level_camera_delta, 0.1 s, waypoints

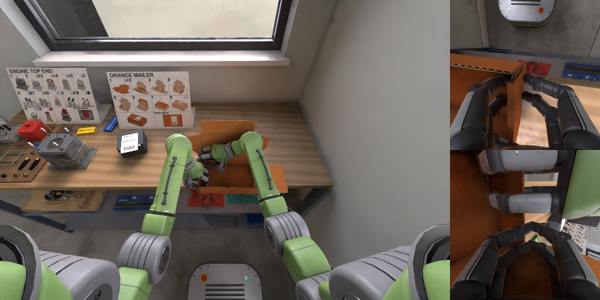R -101 636 440, -78 62 11, -62 -78 0, 0, tips 19 6 139, 18 12 147, -18 11 147, -18 3 140. L -116 687 357, 14 99 0, -99 14 -5, 6, tips 18 3 139, 18 -19 144, -18 -21 145, -18 1 143. Base. Head 0 52. Camera 1567, 0 79 62, 100 0 0

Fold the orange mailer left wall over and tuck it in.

R504522499498500497500t500519485i500450460m500450459r500531473 L500498501500500499501t500501499i500499499m500499499r500501499 B500500500
